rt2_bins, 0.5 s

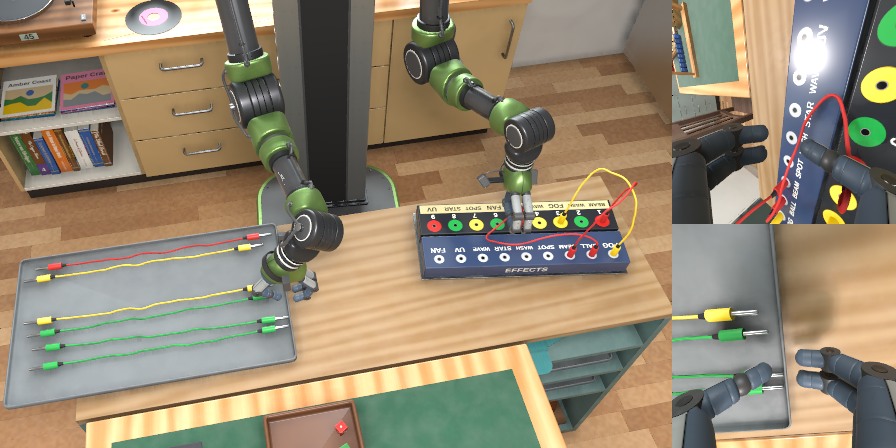R 583 -143 40, 0 0 -100, -8 100 0, 22, tips 0 -20 130, 12 19 131, -12 19 130. L 509 354 103, 64 -4 -77, -77 5 -64, 30, tips 0 24 130, 12 -23 130, -12 -23 131. Base. Camera 1293 -110 1269, -59 6 -81, 10 99 0

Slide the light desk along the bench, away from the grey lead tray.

0 128 127 117 128 128 128 210 128 128 128 128 128 128 128 128 128 128 127 134 129 125 127 195 128 128 127 128 128 128 128 128 128 128 128 128
